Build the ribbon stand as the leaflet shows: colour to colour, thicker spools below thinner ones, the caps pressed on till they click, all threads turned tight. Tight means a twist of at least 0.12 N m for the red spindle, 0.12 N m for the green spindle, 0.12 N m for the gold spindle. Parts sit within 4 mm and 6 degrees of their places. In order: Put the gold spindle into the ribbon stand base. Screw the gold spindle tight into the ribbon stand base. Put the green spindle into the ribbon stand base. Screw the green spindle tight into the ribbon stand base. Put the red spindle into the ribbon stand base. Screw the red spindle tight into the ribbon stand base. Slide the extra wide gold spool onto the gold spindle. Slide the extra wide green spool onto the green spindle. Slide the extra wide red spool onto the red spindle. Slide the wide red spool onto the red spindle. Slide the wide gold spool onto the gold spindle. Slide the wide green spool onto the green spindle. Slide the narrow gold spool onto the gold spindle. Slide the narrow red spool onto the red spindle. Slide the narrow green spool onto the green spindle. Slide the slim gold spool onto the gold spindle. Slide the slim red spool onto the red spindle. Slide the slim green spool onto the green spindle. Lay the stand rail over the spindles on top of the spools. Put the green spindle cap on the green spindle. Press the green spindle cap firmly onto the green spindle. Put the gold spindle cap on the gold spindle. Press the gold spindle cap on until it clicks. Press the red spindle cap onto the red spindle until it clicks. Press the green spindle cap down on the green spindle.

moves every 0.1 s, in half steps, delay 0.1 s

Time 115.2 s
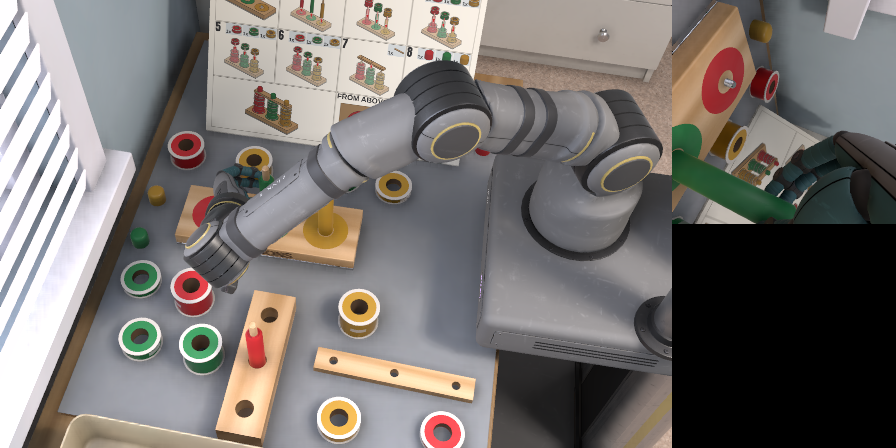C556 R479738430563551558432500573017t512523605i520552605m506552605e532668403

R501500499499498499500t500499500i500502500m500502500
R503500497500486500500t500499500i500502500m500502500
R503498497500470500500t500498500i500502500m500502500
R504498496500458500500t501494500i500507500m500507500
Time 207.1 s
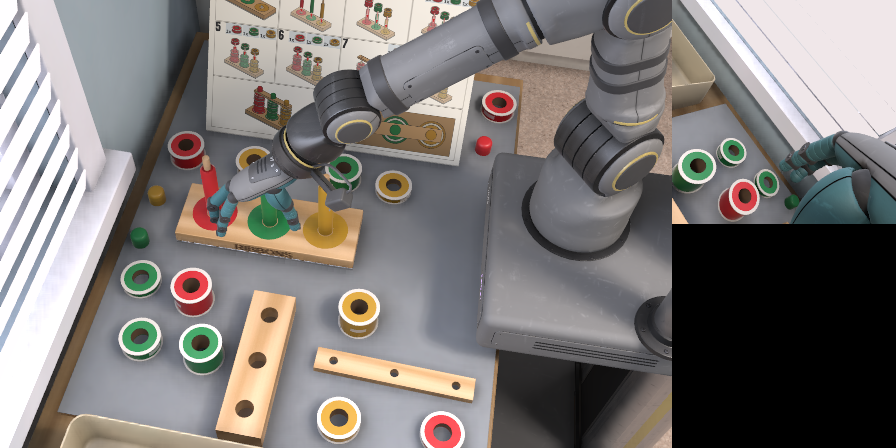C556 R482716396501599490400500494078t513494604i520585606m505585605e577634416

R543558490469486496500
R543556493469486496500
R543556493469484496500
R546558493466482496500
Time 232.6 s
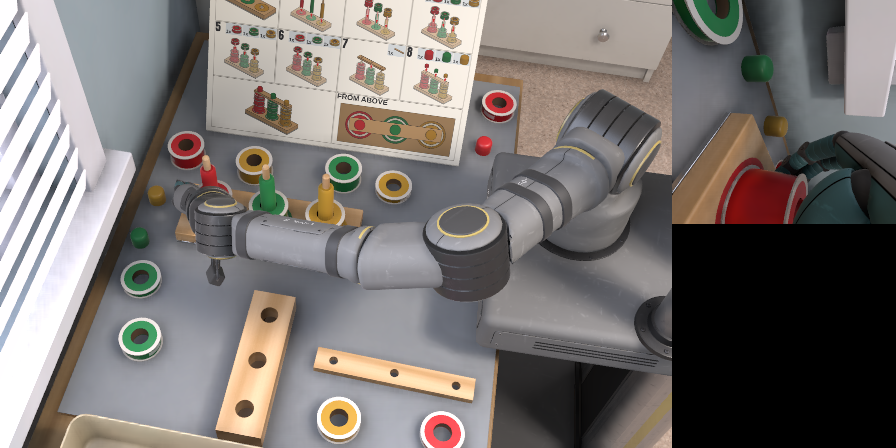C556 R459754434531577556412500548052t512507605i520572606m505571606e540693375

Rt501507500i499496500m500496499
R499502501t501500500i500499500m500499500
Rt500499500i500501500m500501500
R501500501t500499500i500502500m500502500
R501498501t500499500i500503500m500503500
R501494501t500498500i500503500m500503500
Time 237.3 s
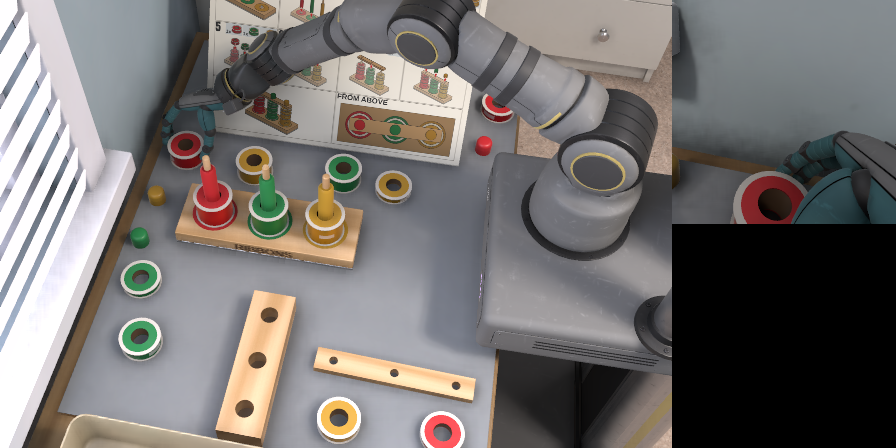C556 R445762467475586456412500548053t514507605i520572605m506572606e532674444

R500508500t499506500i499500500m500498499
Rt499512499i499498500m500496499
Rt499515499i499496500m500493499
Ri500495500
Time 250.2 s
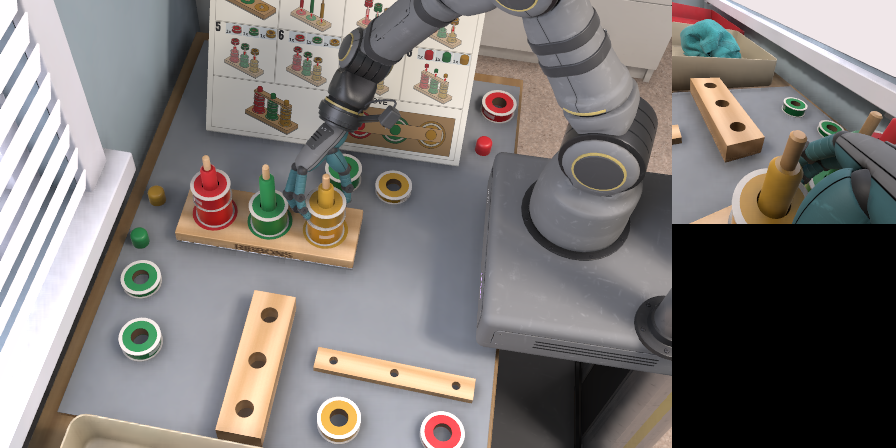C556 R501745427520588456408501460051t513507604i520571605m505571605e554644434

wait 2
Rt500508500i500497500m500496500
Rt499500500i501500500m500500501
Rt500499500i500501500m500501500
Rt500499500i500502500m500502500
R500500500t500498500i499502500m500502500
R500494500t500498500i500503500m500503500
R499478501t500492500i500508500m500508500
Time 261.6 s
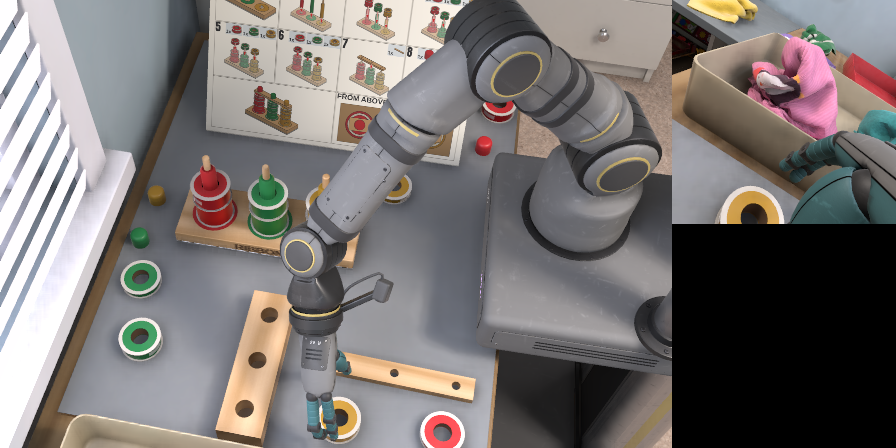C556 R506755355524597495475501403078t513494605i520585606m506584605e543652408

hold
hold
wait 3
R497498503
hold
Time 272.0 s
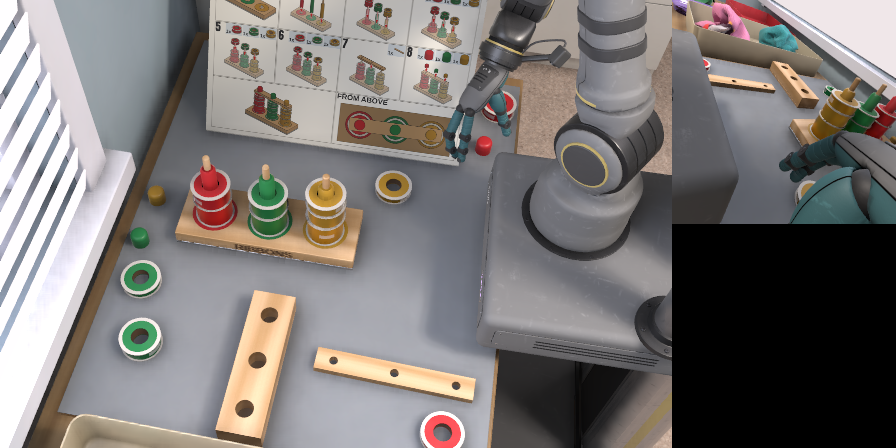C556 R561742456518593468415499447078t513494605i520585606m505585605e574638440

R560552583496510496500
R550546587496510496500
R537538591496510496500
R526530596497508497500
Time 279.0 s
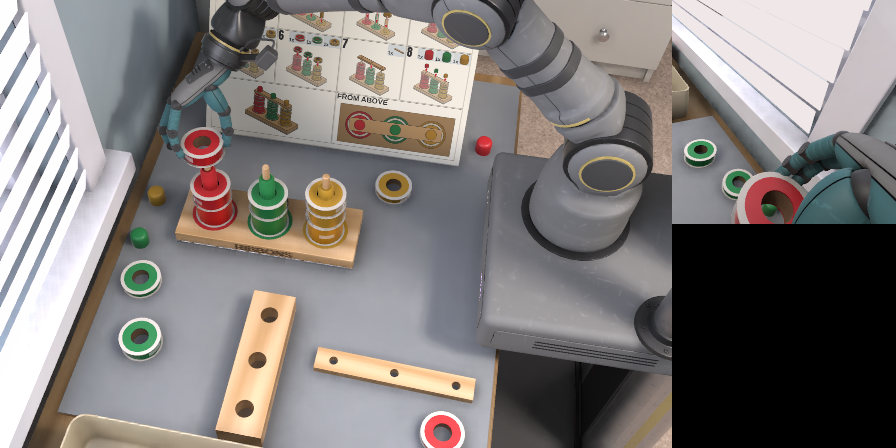C556 R459721435512590458404500472051t513509605i520572606m506572605e542652430

R504522496514500506500
R504534496
R503542497
R500548500
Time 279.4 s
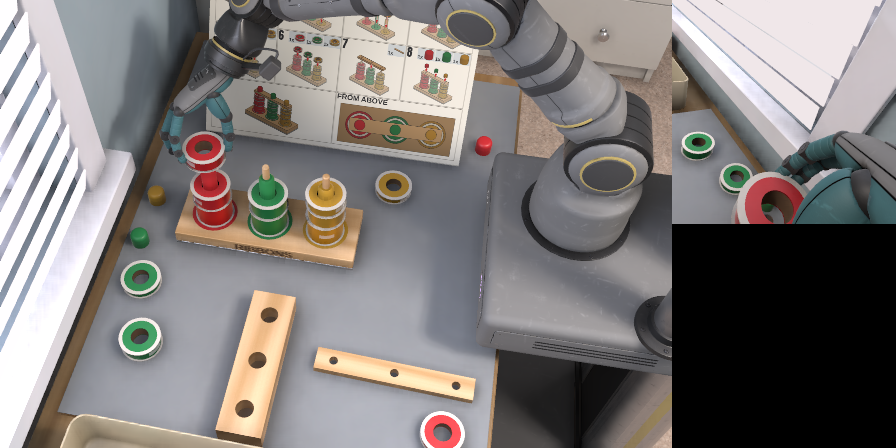C556 R460725434510592463404499472051t512509605i520572606m506572605e543652429

R500552500
R500552500
R501552501
R501542501
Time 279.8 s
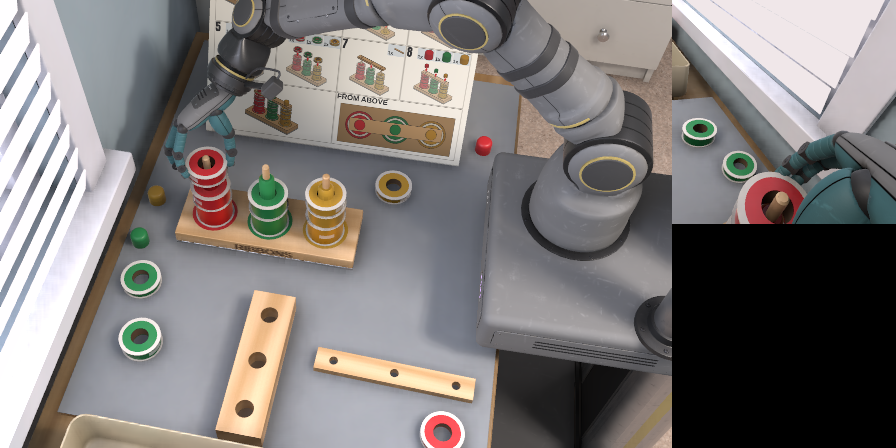C556 R460734434510593464404499472051t512509605i520572606m506572605e540654430

R500532500
R500518500
hold
hold
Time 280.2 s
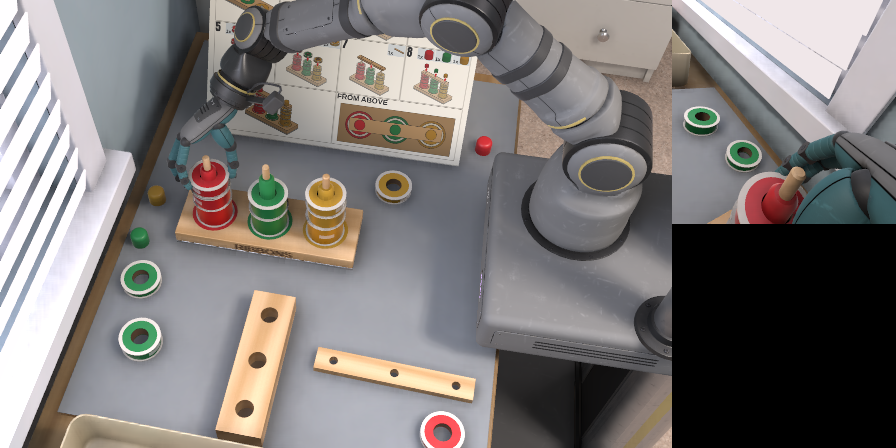C556 R460739434510593464404499472051t512509605i520572606m506572605e539656431

hold
R499502501t500507500i500497500m500495500
Rt499500500i500499500m500499500
Rt500499500i500501500m500501500
R500500500t500499500i500502500m500502500
Rt500498500i500503500m500503500
R500494500t500498500i500503500m500503500
R500480500t500491500i500509500m500508500
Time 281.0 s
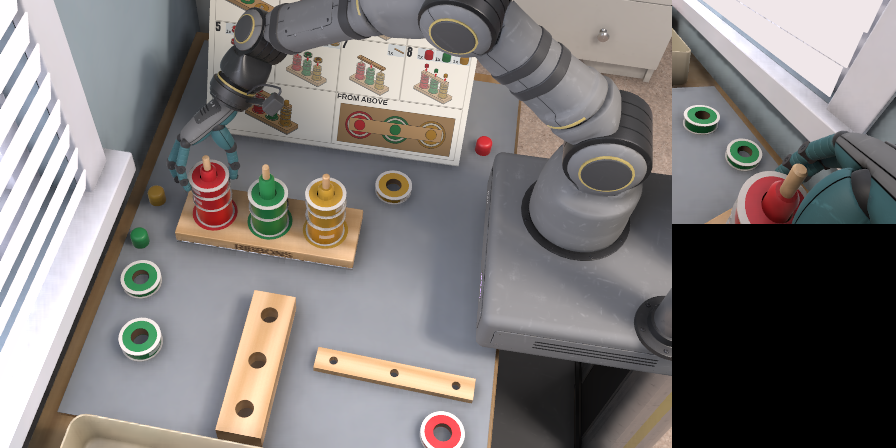C556 R460739434510593464404499472056t513506605i520574606m506575605e539656431

R501462501t500488500m500509500e509486486
R501436501i500508500m500508500
R500416497503498500500
R501410477507496502500
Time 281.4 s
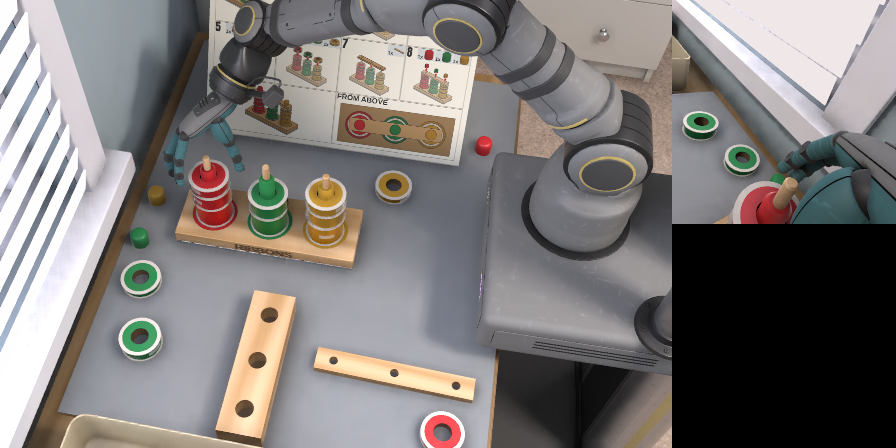C556 R460734434510593464404499472076t513495605i521583606m506583605e540654430

R502424452514490503500
R499470416520484506500
R493518392527480508500
R484558379531478510500
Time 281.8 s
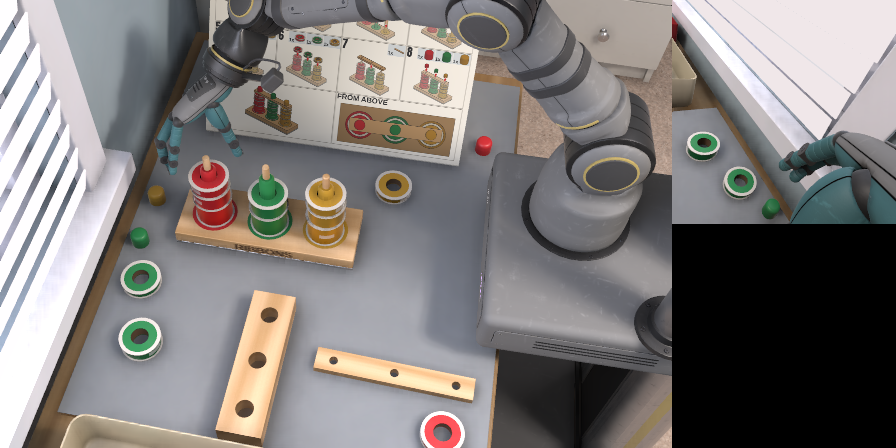C556 R460722426509596472406499467079t513494605i521585606m506585605e546648423

R475576376533476513500
R464582381532476514500
R457586385531476515500
R446588392524482511500
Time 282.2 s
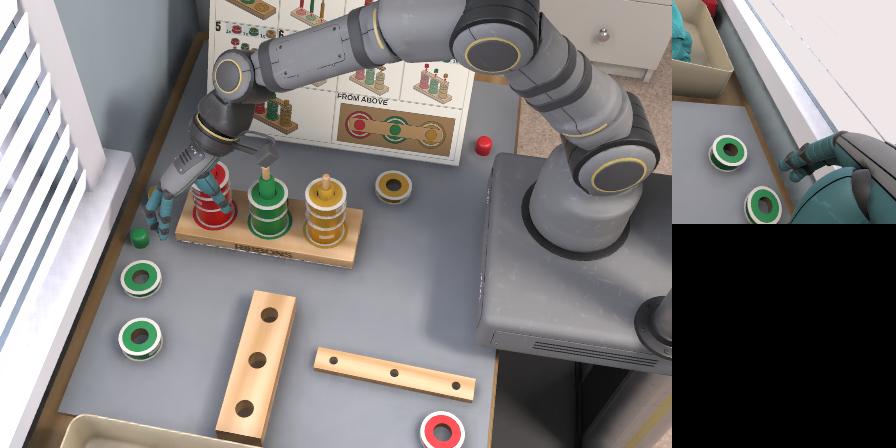C556 R455734406505599491411500454079t513494605i521585606m506585605e542652415

R439588398515488508500
R431584411
R431576422
R439560442500500503500
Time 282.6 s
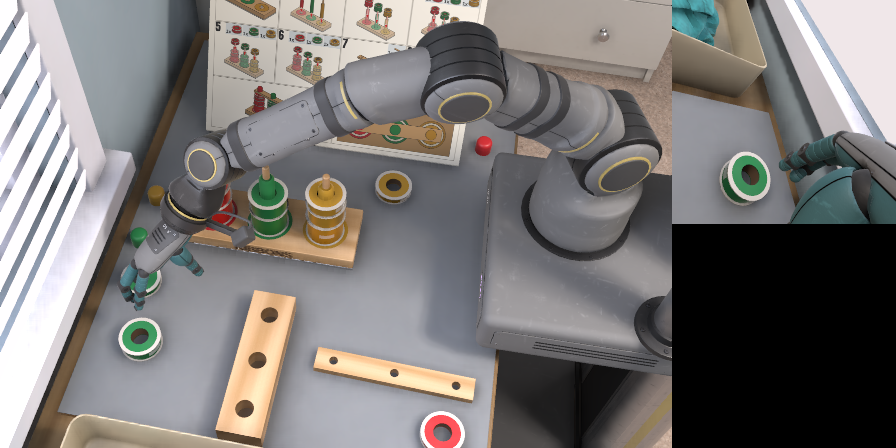C556 R445749390502600500415501448079t513494605i521585606m506585605e533666406

R451544458
R470526479
hold
hold
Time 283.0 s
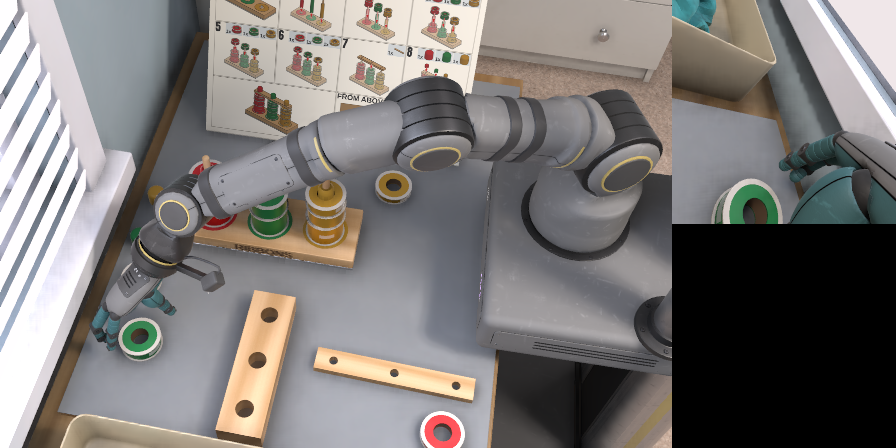C556 R438756383501600500415501448079t513494605i521585606m506585605e529675404

R499500501
hold
hold
R501512501t500505500i499496500m500495500
R501528501t500511500i499491500m500489500e496516496
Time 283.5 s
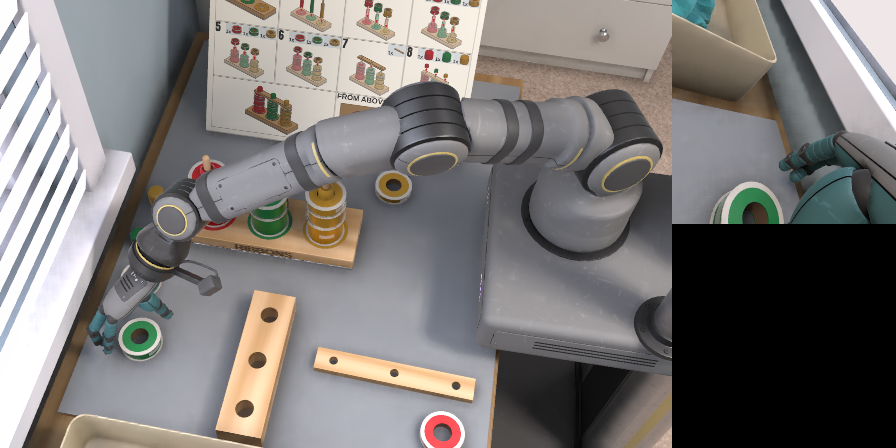C556 R437757382500600500415500448079t513494605i520584606m506585605e528676404

R500536503t500511500i500490500m500488500
R499536501500500503500t500510500i500491500m500488500
R500526503t500510500i500491500m500488500
R501518501t500510500i500491500m500495500
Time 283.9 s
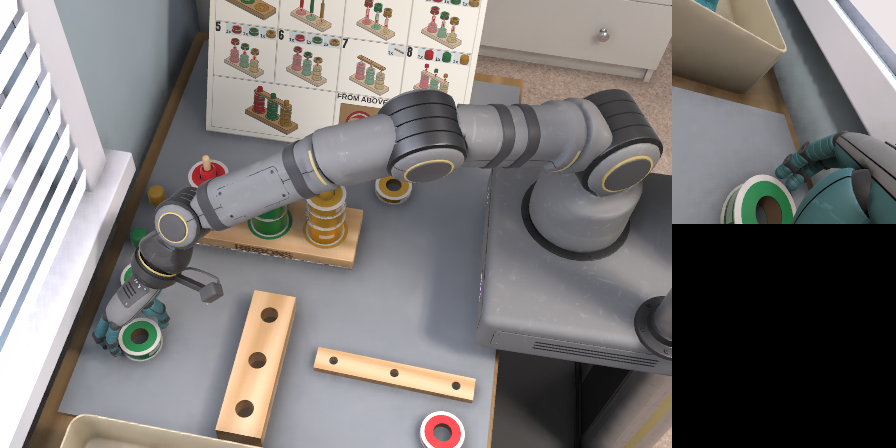C556 R437762383500600500415500448055t513505605i520573606m506572606e527679403

Rt500499500i500499500m500499500
Rt500505500i500502500m500497499
Rt500510500i499499500m500494499
Rt500514499i499496500m500492499
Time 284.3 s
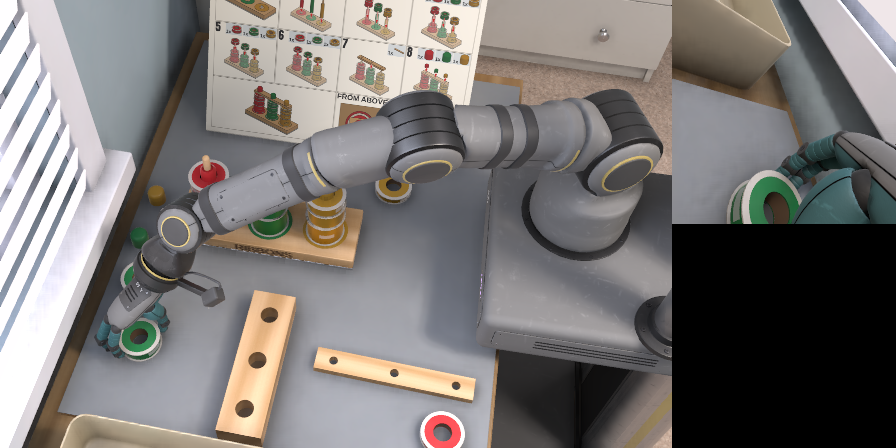C556 R437764382499600500414499448053t513506605i520572606m506571605e527679404

hold
Rt500513499i500495500
Rt500513499m500491499
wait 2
R500498503
R500484503
R503466506
R515444516
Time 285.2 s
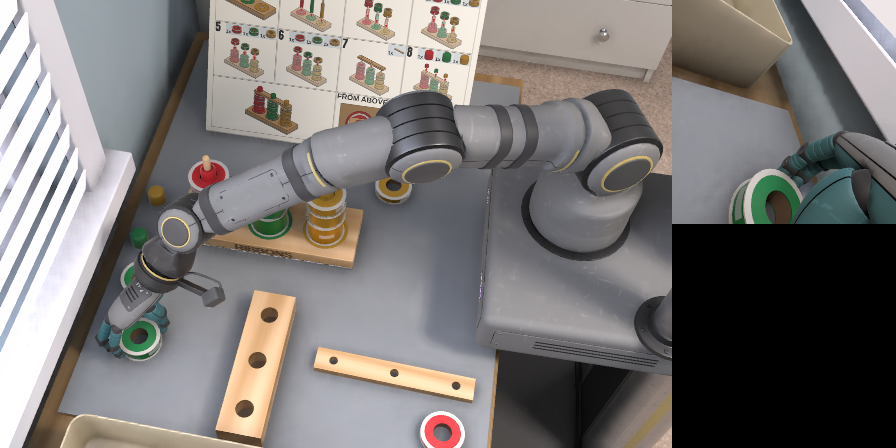C556 R437763383499600500414499448051t513507605i520571606m506571605e527678404

R528426531
R546412550
R560402565
R570400577
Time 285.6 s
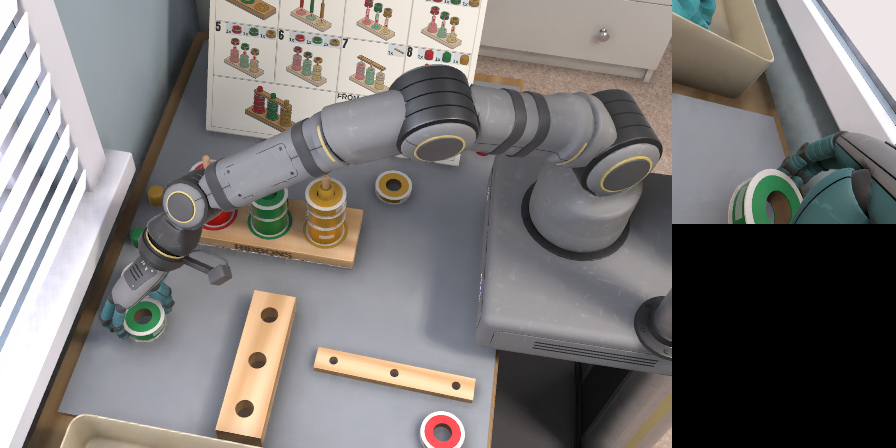C556 R442751388499600500414499448051t513507605i520571606m506571605e533664407

R576400582500500497500
R579402585e575412529
R580404587e581422526
R581408588
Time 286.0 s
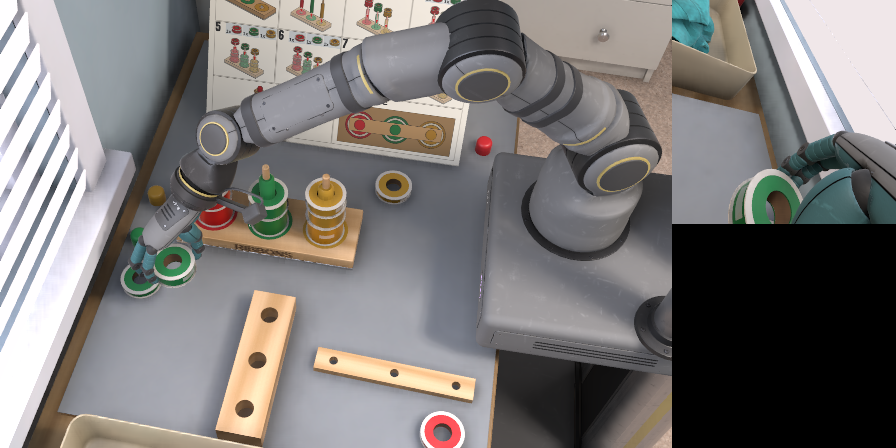C556 R454735401499600500414499448051t513507605i520571606m506571606e545648413

R583412593
R585418596
R588428598
R585454593
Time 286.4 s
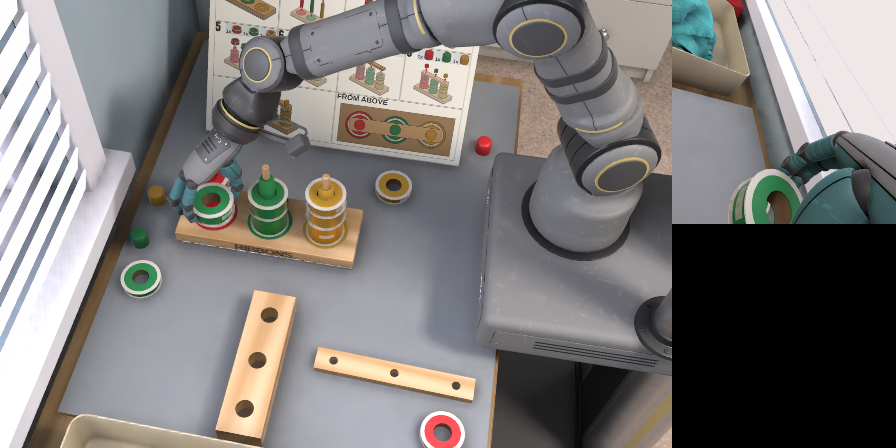C556 R466722414499600500414499448051t513507605i520571606m506571606e556641417

R577482587
R555514563
R534532540
R515530519
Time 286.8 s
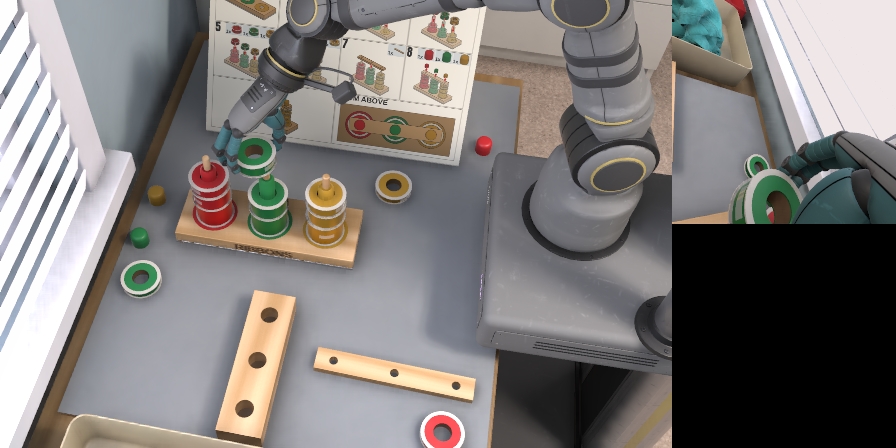C556 R479718429499600500414499448051t513507605i520571606m506571606e566636421

R504518507
hold
hold
hold
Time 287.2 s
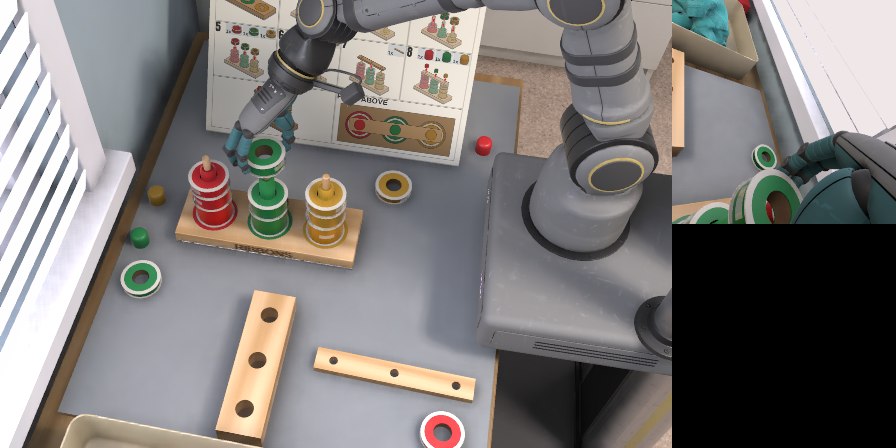C556 R480721430500600500414500448051t513507605i520571606m506571606e565637422

R500512500503500503500
R501524499505500506500
R503538500
R501544501
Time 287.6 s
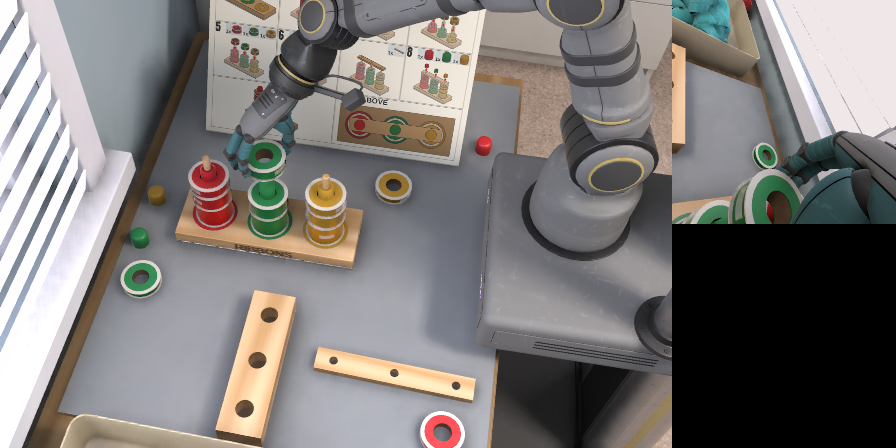C556 R480723430498600502414499448051t513507605i520571606m506571606e565637422

R500550503
R500552500
R500554500
R500552500
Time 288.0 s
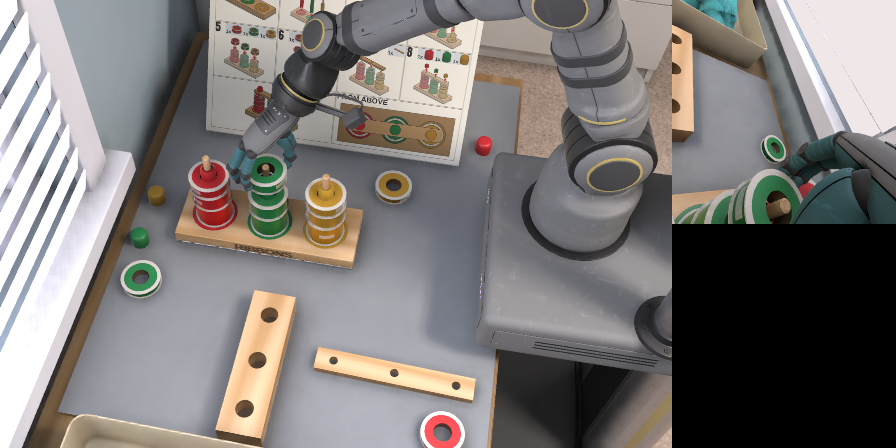C556 R480733430497600502414499448051t513507605i520571606m506571606e560639422

R499544501
R500532503
R501518501
hold
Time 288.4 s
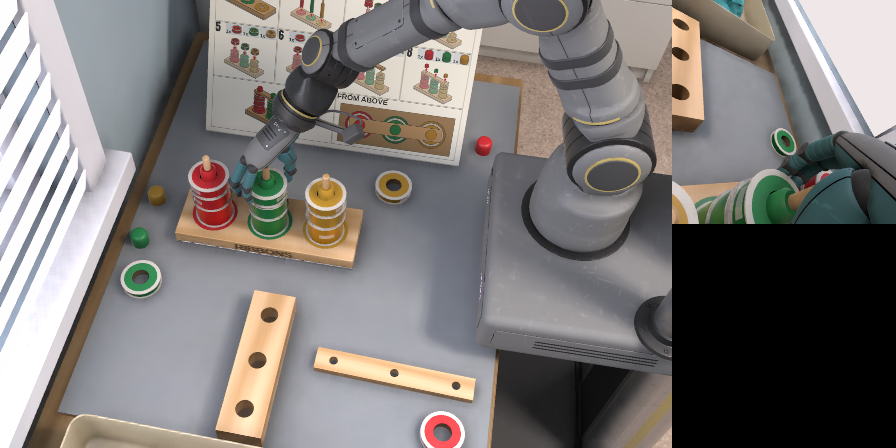C556 R480739430497600502414499448051t513507605i520571606m506571605e557641423

R500502500
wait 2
Rt500507500i500498500m500496500
R500500500t500501500i500501500m500500501
Rt500499500m500501500
Rt500498500i500502500m500502500
Rt500498500i500502500m500502499
R499496501t500497500i500503500m500503500
R499480501t500492500i500509500m500509500
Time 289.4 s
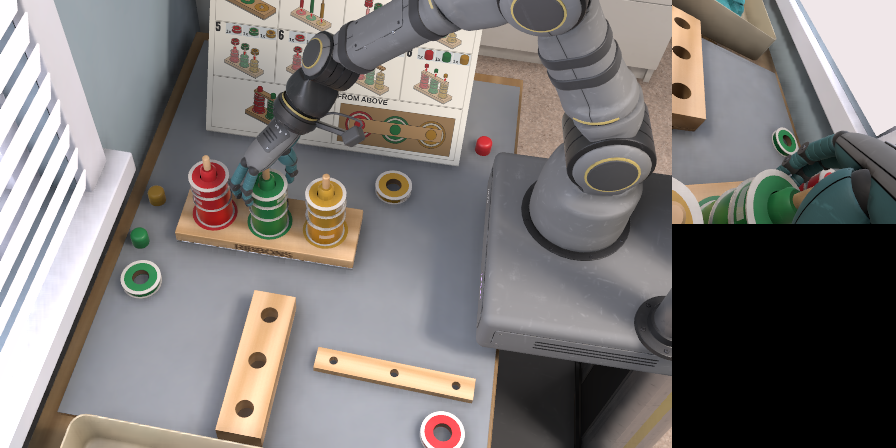C556 R480739430497600502414499448056t513505605i520573606m506573606e557641423

R499458501t500490500i500511500m500511500
R501428501i500508500
R504404504500498500500i500503499
R519396526496484496500
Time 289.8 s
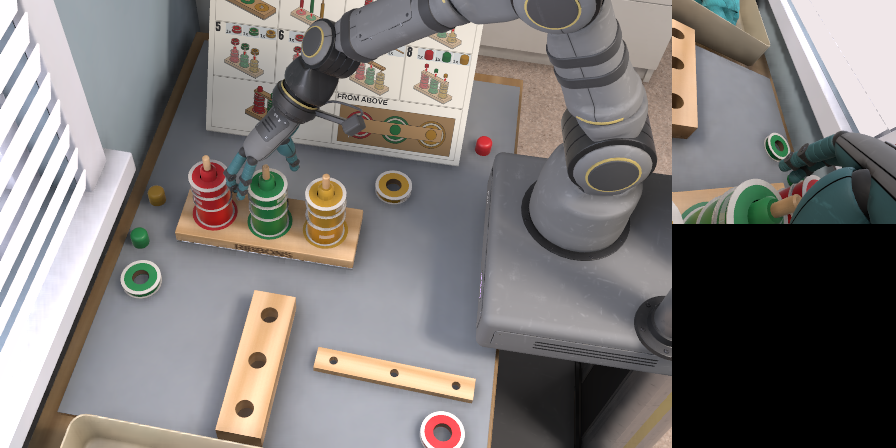C556 R480729430497600502415499448078t513494605i520585606m506584606e562638422

R540404553492466494500
R573440579489450488500i500503499
R600478590486438485500
R621516587487432482500
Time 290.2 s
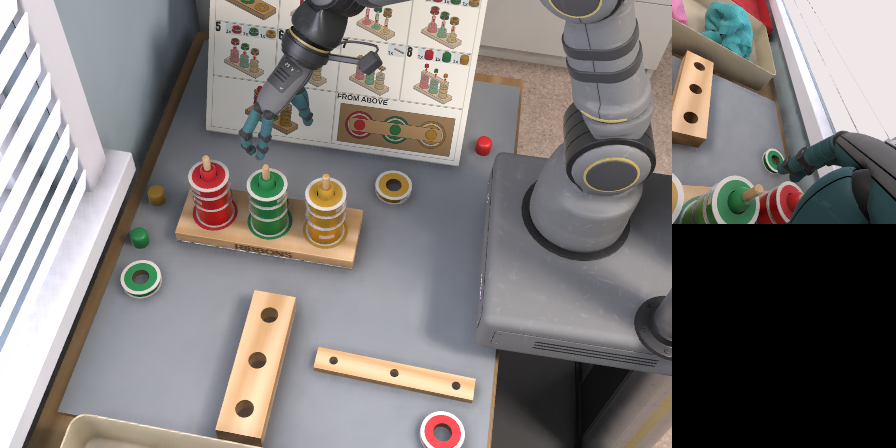C556 R490717440502600498429500430077t513494605i520582607m506585605e566637425

R630542573485430481500e459522535
R632564552488430478500
R627582535490432480500
R614604517492448483500
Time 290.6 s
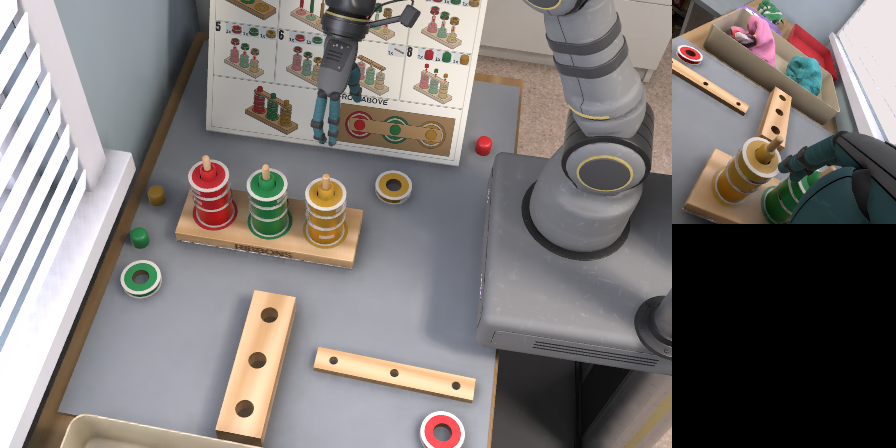C556 R512726451514599495462501408077t513494605i520583606m506585605e559640431

R599622507495466488500
R575632499
R552630498500492497500
R530610497
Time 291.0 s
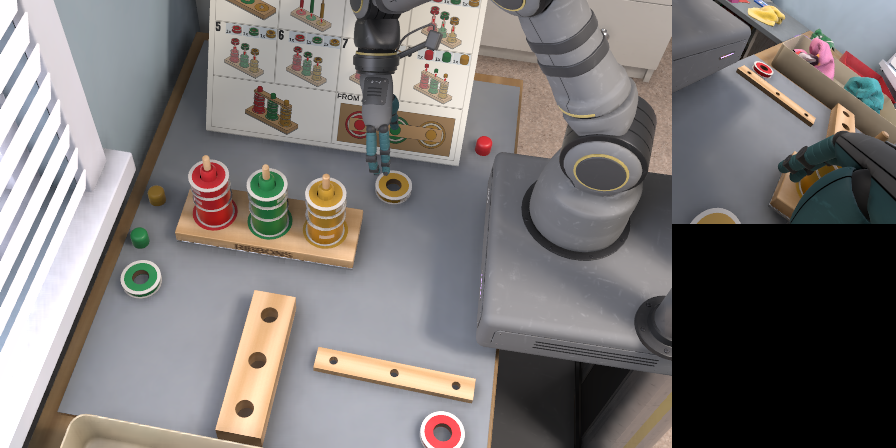C556 R525744452520598495475500403077t513494605i520583606m506585605e554644435

R514586498e457540521
R507552499
Ri500502499
hold
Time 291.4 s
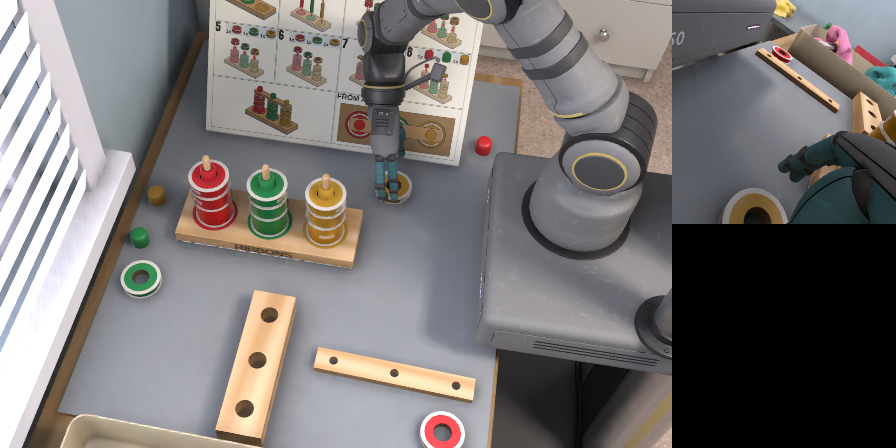C556 R528758451520598495476500403077t513494605i520583606m506585605e546651439

hold
hold
R497512500t500505500i500500499m500495500
R496526498t500510500i500495499m500489500
R497534500t500511500i500495499m500489500
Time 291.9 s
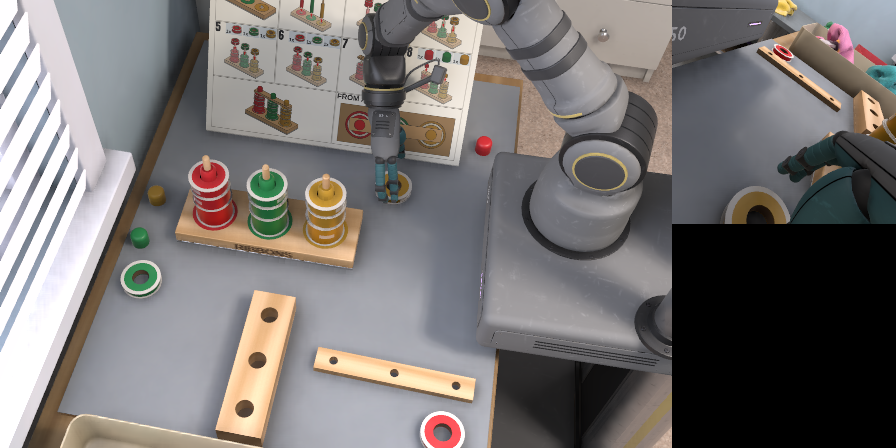C556 R528759451520598495476500403072t513497605i520580607m506582605e546652439

R499532499t500509499m500488499
R500522500t500509500i500495499m500488500
R500514500t500509500i500491500m500495500
R499508501t499498500i500490499m500501500
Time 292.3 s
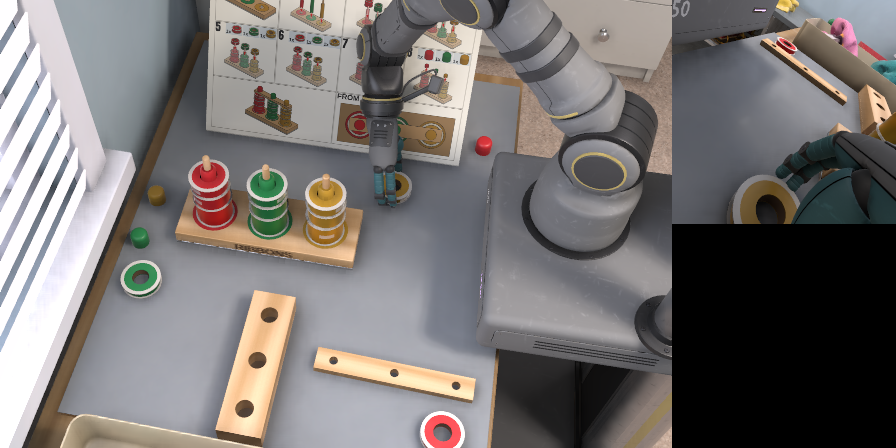C556 R527764451520598495476500403054t513506605i520574606m506571605e544655441

Rt499500500i500502500m499499500
Rt499506500i500502500m499495500
Rt500514499i500501500m499493499
Rt501516499i500495500m499492499
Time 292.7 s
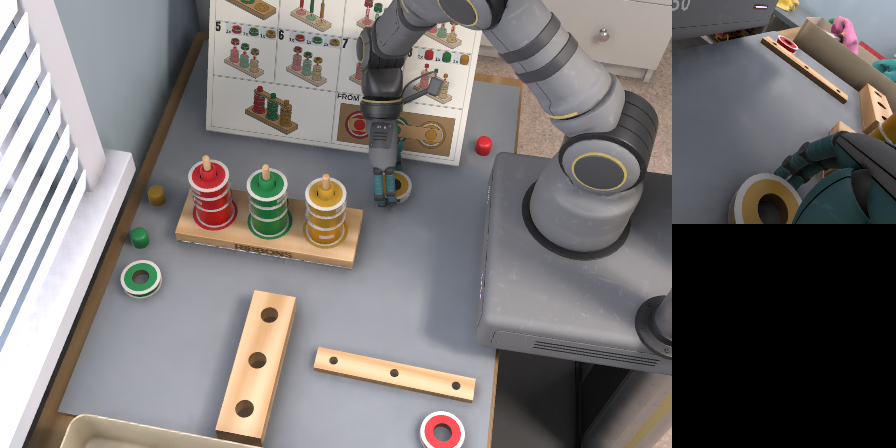C556 R527764451520598495476500403054t513505605i520573606m506571605e543655441

Rt501513499m499491499
Rt501513499i499494500
hold
Rm499490499
R500500500
R500486500500502500500
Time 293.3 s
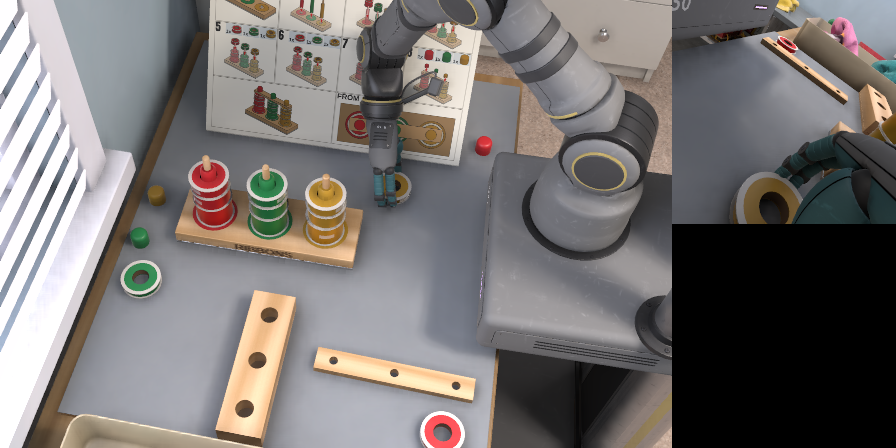C556 R527764451520598495476500403051t513508605i520572606m506571605e543655441

R499466501500504500500
R499440501500510500500
R497418500500516500500
R495394494499522499500
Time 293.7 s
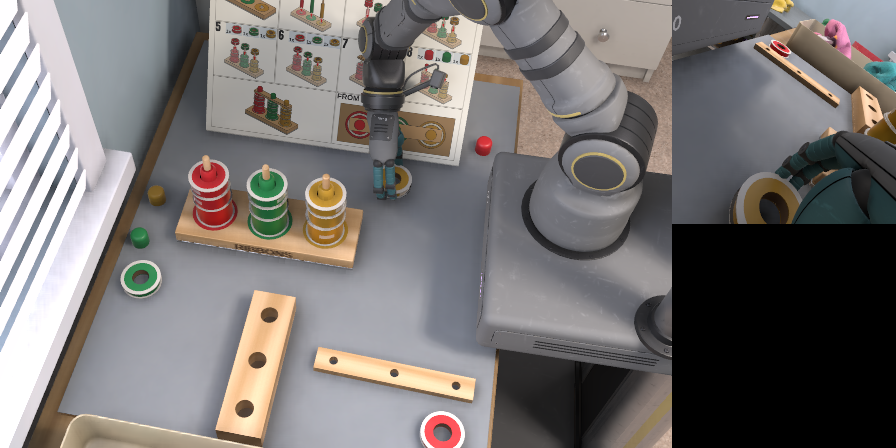C556 R527756451519598494472500404051t514508605i519572606m505571605e548650439

R491376490499526499500
R481366482499528499500
R471366475500530500500t499514499
R456374461499530499500
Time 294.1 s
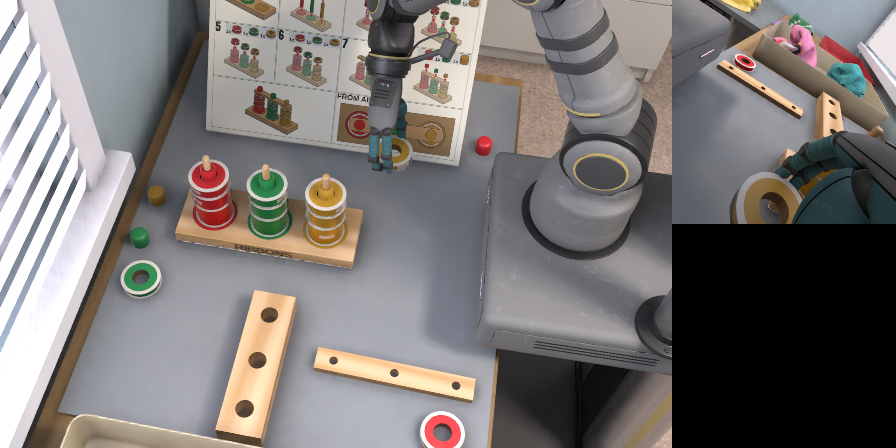C556 R524735448518598492457500409051t514508605i519572606m505571605e562639432

R443386450499530499500
R426408435499530499500
R414432424500530500500
R411464421499528501500
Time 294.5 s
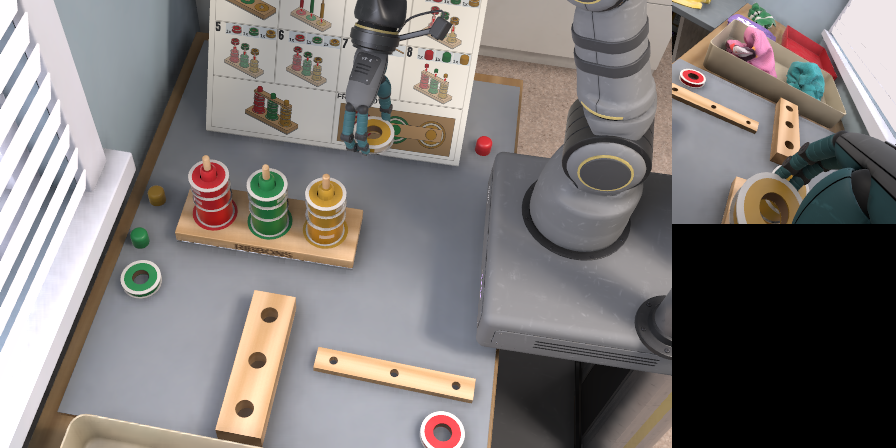C556 R516720440518598489444501417051t513508605i519572606m505571605e570635427

R415492426499526501500
R436518445499522501500
R459532464499516501500
R479530484500510500500
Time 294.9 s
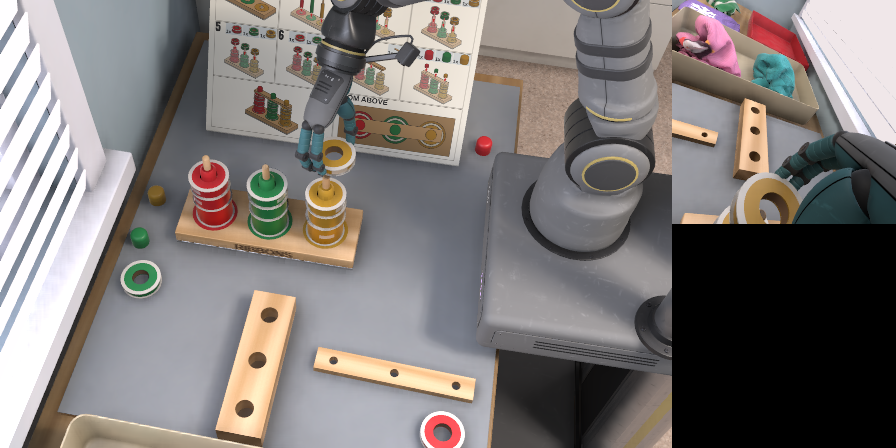C556 R502720428516598486432500426051t513508605i519572606m505571605e570635424

hold
hold
hold
hold
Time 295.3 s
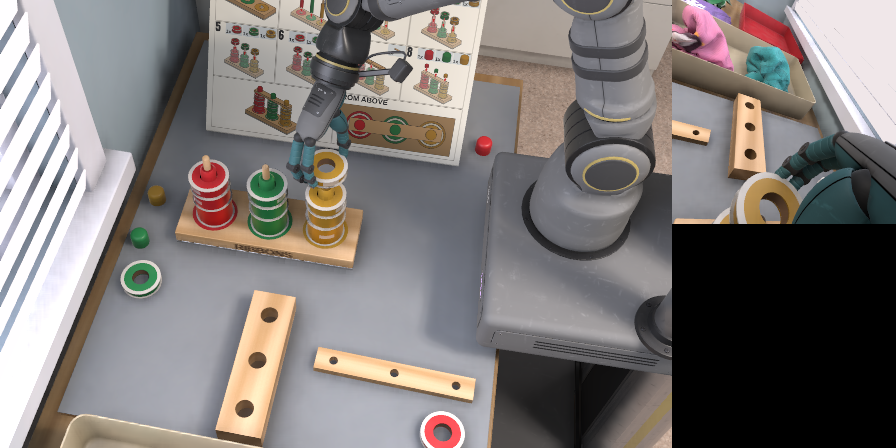C556 R501722427515598486431501428051t513508605i519572606m505571605e569635424

R500510500501500504500
R500522500501500507500
R500536500
R499544501
R499550501
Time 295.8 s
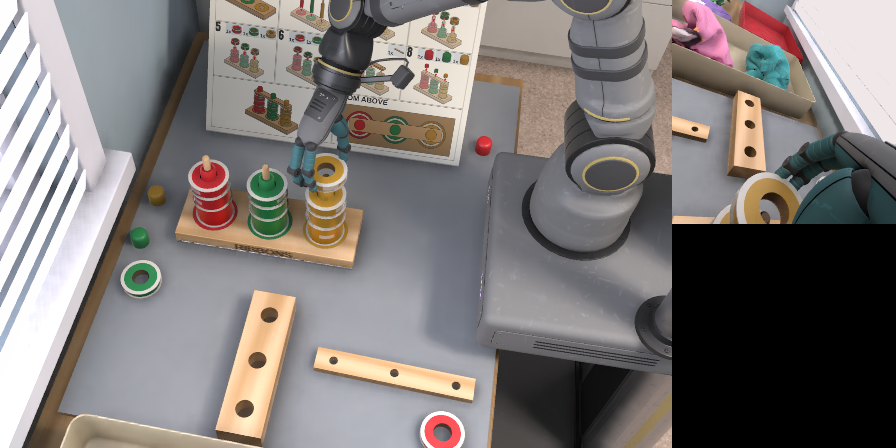C556 R501725427513598486431499428051t513508605i519572606m505571605e568636424

R500550503
R501542501e473512497
R501528501
R500516500
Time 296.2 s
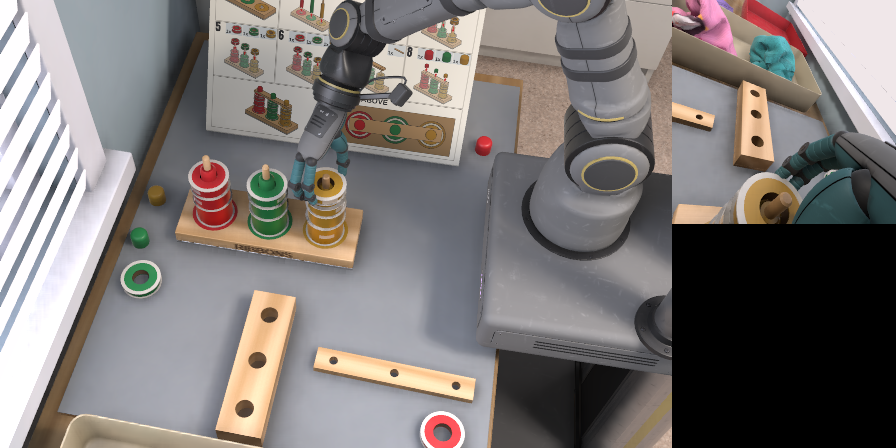C556 R501733427513598486431499428051t513508605i519572606m505571605e562638425

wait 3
Rt499507500i500497500m501495500
R499500501t501500500i500500501m500499500
Rt500499500i500501500m500501500
Rt500499500i500502500m500502500
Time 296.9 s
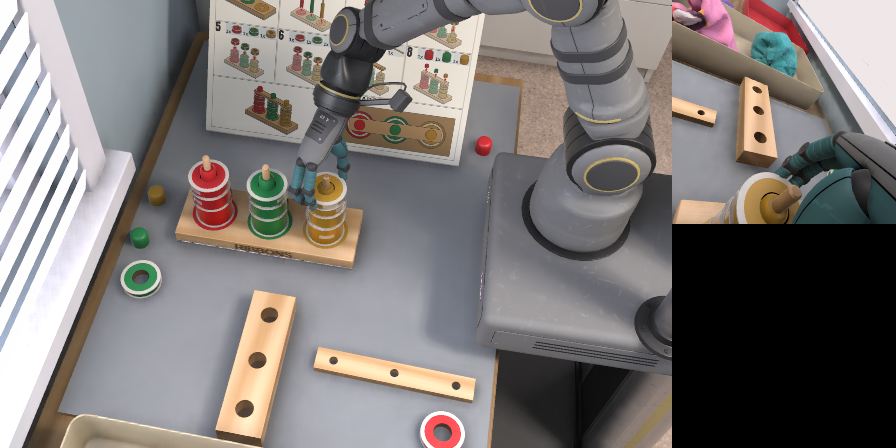C556 R501735427512598486431499428055t514506605i520573606m505572606e562638424

Rt500498500i500502500m500502500
R500496500t500497500i500503500m500503500
R500480500t499491500i500509500m500509500
R500458500t499489500i500509500m500511500
R500428500
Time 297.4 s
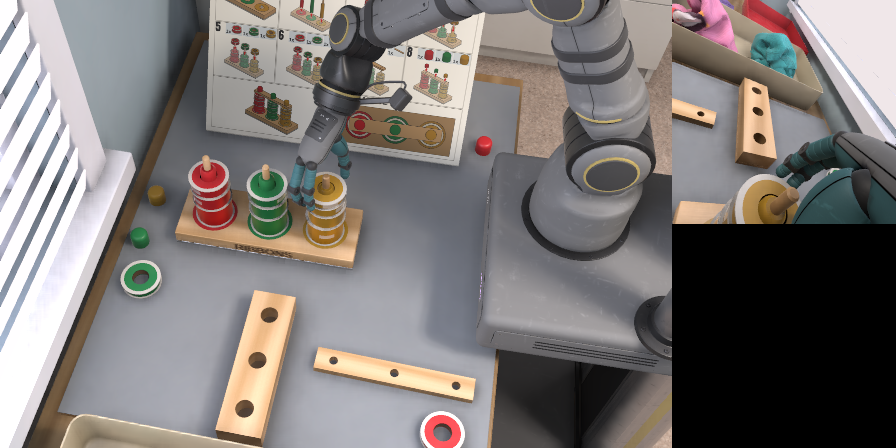C556 R501732427512598486431499428071t513498605i520581606m505580606e564637424

R505410493500496500500i500503499
R522428456500480500500
R543466414499464499500
R557508379500450497500
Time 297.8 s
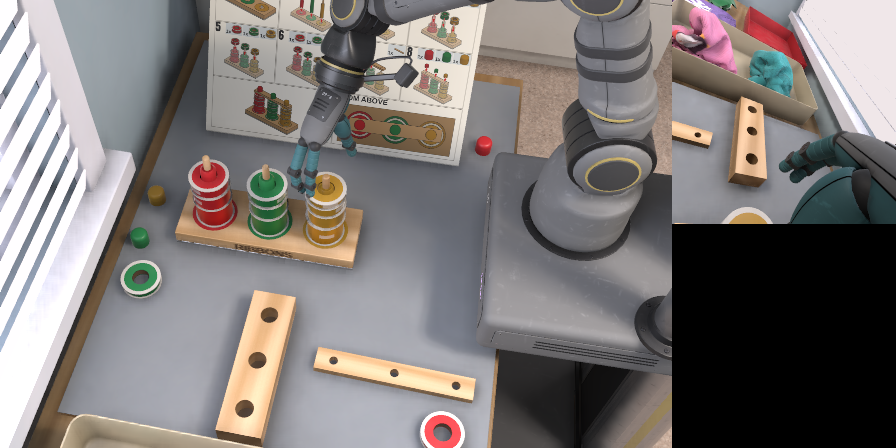C556 R504721421513598488437499422078t512494604i520584605m505584606e573634423

R565534367500446497500
R567548363500444497500
R566554365499444499500
R566558365499444499500
